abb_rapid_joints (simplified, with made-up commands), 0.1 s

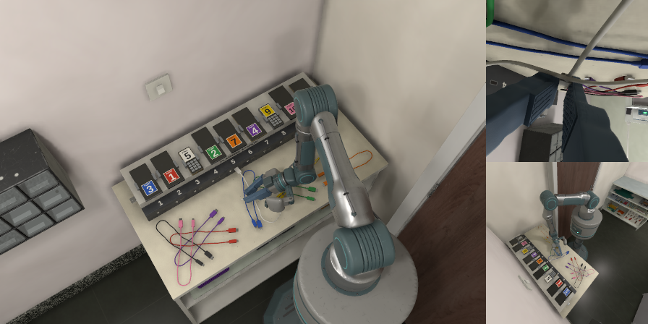R joints 18 72 115 -83 -58 0, 477 71 845, 30 79 -54, -89 43 14, 11. Torso joints 346. Base. Camera -120 429 2403, 42 -24 -88, -55 -84 -3
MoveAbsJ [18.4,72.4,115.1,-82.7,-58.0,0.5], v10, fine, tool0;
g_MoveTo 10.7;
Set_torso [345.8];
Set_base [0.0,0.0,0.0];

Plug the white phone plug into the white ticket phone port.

MoveAbsJ [17.5,70.1,117.9,-79.0,-55.8,-2.1], v150, fine, tool0;
g_MoveTo 6.8;
Set_base [0.0,0.1,0.0];
